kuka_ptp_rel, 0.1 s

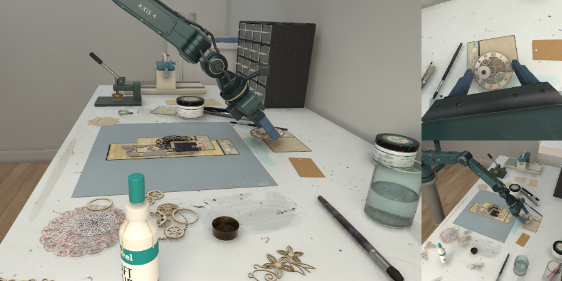R joints -1 73 57 -2 7 -2, 765 21 41, 67 5 -74, 7 -100 -1, 86. Camera 459 -712 296, 20 91 -35, 98 -20 4

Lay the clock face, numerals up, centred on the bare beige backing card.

PTP_REL {A1 -0.36, A2 3.09, A3 -6.32, A4 0.61, A5 3.05, A6 0.43}
GRIP(85.1)
